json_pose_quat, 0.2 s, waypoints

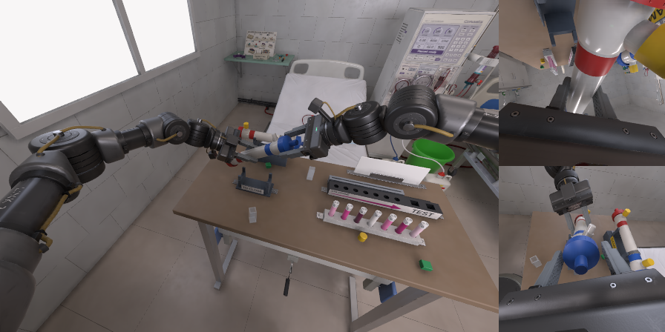R 617 -37 245, 34 74 -58, 92 -15 36, 65. L 664 61 163, 11 -91 -40, 90 -8 43, 37. Base. Camera 134 11 578, 74 10 -66, 13 -99 0
{"right": {"position": [0.617, -0.037, 0.245], "rotation": [0.154, -0.623, -0.634, -0.432], "gripper": 0.065}, "left": {"position": [0.664, 0.061, 0.163], "rotation": [0.484, 0.691, 0.473, -0.255], "gripper": 0.037}, "base": [0.000, 0.000, 0.000]}

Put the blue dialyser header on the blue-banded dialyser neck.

{"right": {"position": [0.617, -0.038, 0.246], "rotation": [0.051, -0.464, -0.758, -0.455]}, "left": {"position": [0.663, 0.060, 0.164], "rotation": [0.457, 0.701, 0.472, -0.276], "gripper": 0.001}}
